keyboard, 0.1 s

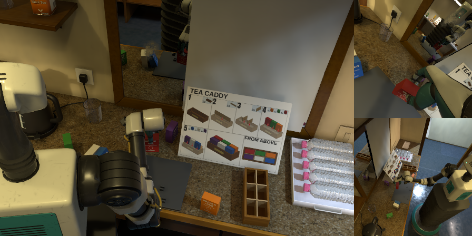R -71 1073 1040, 0 100 1, -4 -1 100, 26, tips 15 25 124, 24 67 125, 6 67 125, -9 40 59, -21 40 53. Base. Camera 1230, 2 68 73, 100 -3 0

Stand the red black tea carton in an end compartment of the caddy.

> d9 r3 s6 q4 x15
